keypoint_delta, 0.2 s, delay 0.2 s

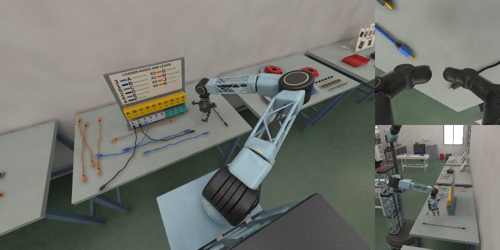R 153 818 721, 19 98 -7, 37 -1 93, 15, tips 0 -20 157, 30 125 157, 0 18 160, -30 125 157. Base. Camera 914, 0 78 62, 100 0 0

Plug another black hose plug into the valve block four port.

R594501521473503498508500484t500500501i500500500m500501500r500500500 B500500500
